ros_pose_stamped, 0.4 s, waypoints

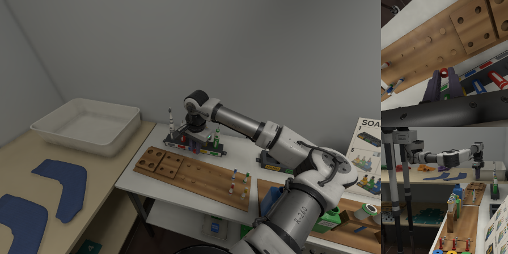R 685 80 933, 0 0 -100, 43 90 0, 15. Base. Camera 253 16 1426, 75 15 -65, 19 -98 0
pose: {position: {x: 0.6845, y: 0.0800, z: 0.9328}, orientation: {x: -0.219, y: -0.976, z: 0.000, w: 0.000}}
gripper: {position: 0.0153}
base: {forward: 0.0000, left: 0.0000, turn_left: 0.000}

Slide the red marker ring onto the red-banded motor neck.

pose: {position: {x: 0.7607, y: 0.1286, z: 0.9996}, orientation: {x: -0.432, y: -0.902, z: -0.003, w: -0.005}}
gripper: {position: 0.0000}
base: {forward: -0.0002, left: 0.0000, turn_left: 0.000}
